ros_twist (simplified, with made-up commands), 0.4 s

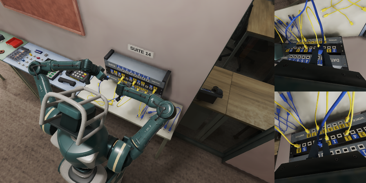R 483 -44 1021, 67 0 -74, 5 100 4, 14. L 442 135 1087, 47 -21 -85, 40 92 -1, 14. Base. Camera -128 -345 1929, 54 23 -81, 44 -90 4

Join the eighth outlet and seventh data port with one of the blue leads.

right_twist: {linear: {x: 0.122, y: -0.017, z: -0.097}, angular: {x: -0.10, y: -0.16, z: 0.10}}
right_gripper: {position: 0.000}
left_twist: {linear: {x: 0.000, y: 0.000, z: 0.000}, angular: {x: 0.00, y: 0.00, z: 0.00}}
left_gripper: {position: 0.000}
cmd_vel: {linear: {x: 0.000, y: 0.000}, angular: {z: 0.000}}
